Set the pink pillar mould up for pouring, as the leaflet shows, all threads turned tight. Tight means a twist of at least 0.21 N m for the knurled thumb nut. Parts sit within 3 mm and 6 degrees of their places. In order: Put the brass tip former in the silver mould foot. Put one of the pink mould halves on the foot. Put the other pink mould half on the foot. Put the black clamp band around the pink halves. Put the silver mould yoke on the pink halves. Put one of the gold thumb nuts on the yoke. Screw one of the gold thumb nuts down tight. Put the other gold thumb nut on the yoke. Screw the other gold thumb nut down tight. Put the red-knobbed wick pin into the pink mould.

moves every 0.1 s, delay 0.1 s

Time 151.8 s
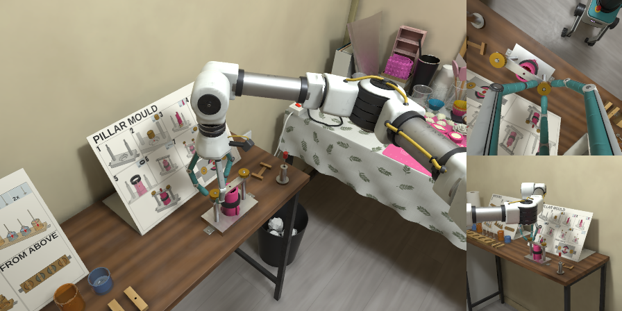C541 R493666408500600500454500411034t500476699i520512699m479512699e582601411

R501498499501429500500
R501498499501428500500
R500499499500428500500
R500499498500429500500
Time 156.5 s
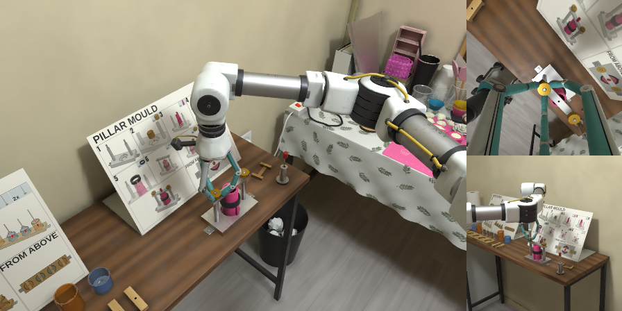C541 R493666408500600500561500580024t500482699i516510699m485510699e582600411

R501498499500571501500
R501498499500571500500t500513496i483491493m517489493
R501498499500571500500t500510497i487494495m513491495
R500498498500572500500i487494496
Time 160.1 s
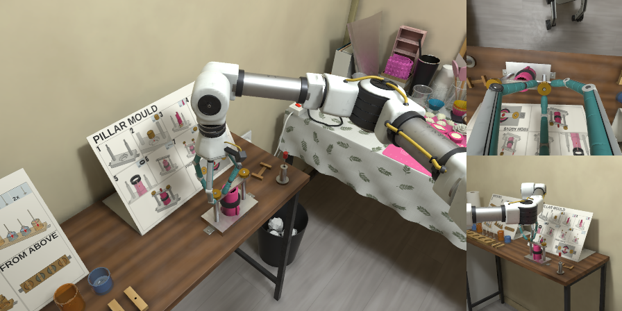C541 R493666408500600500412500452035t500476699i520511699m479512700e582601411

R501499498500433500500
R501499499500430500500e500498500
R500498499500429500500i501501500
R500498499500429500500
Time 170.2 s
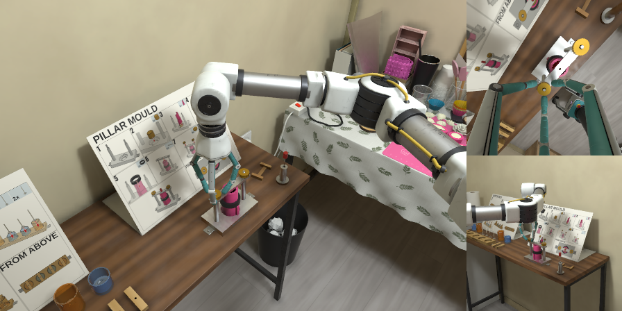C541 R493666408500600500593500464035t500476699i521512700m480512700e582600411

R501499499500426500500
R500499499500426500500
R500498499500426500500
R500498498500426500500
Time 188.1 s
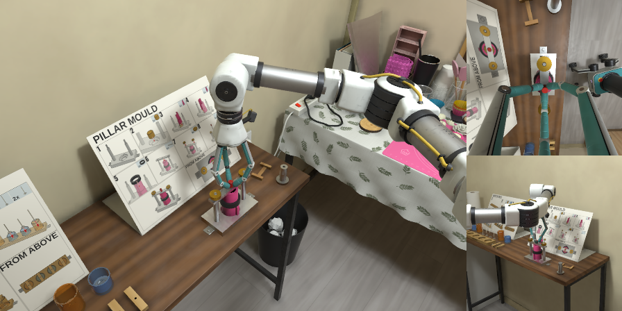C541 R503667418501600497529497404009t500491699i510506699m490506699e591601413

R501499498
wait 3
Rt500507498i491496497m510494496
Rt500502499i497499499m504498499
Rt500499500i501500500m499500500
Rt500499500i501501500m499501500
Rt500498500i501501500m499501500
Rt500498500i502501500m498501500
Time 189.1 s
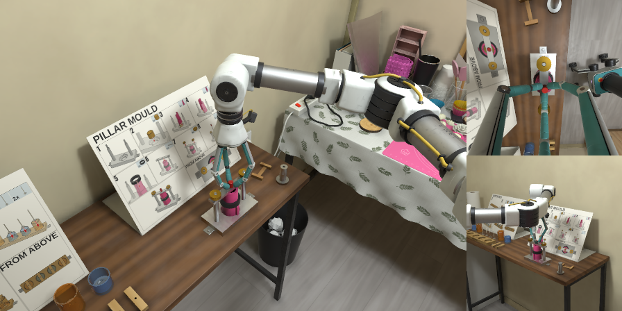C541 R503667418501600497529497404013t500489699i511508699m489507700e591601413

Rt500496500i503502500m497502500
Rt500496500i502501500m497501500
hold
Rt500498500i501500500
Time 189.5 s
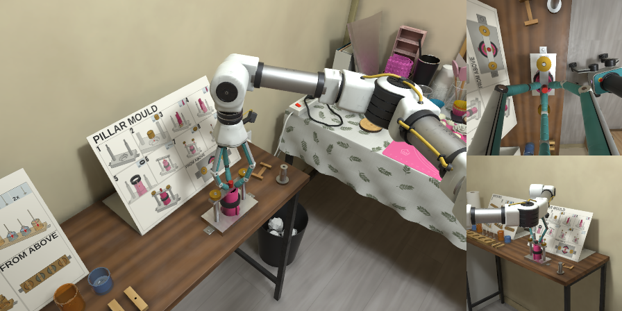C541 R503667418501600497529497404021t500483699i514509700m485509700e591601413

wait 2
R500487499t500495500i505502500m495502500
R502475497502500502500t500489500i510505500m491505500
R508459491508500508500t500485500i513507500m487508500
R517450483515500515500t500486500i512507500m488507500
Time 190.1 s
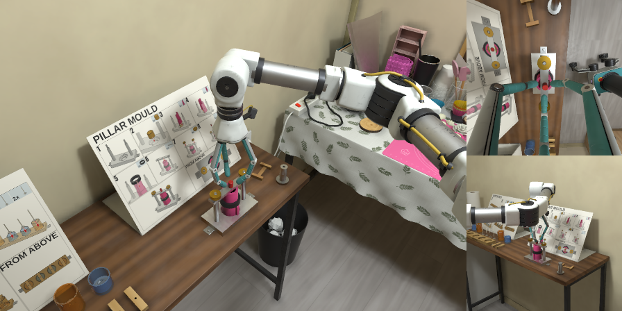C541 R503661418498600499529500404042t500472699i524514700m477513700e593599414

R523445478521500521500
R525448476523500522500e560485501
R520458479520500519500e547487498
R514469483515500514500
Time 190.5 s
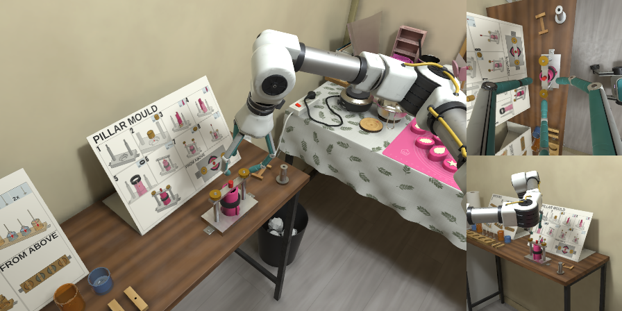C541 R509642413474593525525531409059t500464699i531518700m469518700e612594414

R508482490508500508500
R504491495
R501496498501500501500
hold
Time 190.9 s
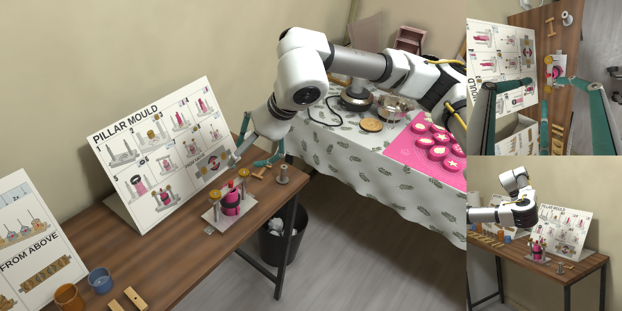C541 R511638411467589532523540411059t500464699i531518700m469518700e617593414

hold
hold
R501499498
hold
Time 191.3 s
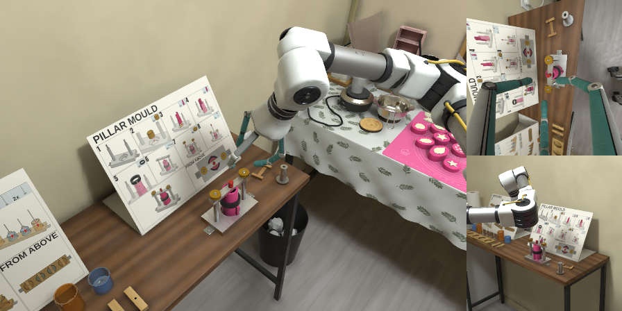C541 R511638411467589532523540411059t500464699i531518700m469518700e617593414

hold
hold
hold
hold
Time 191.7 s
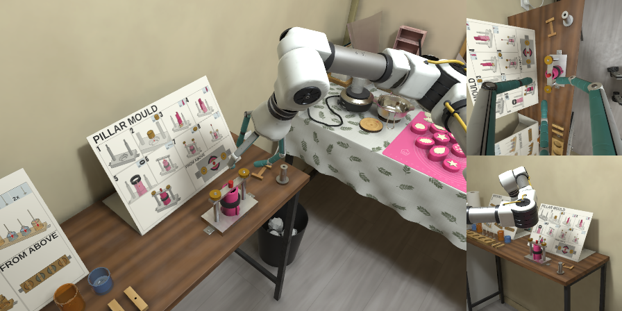C541 R511638411467589532523540411059t500464699i531518700m469518700e617593414

done
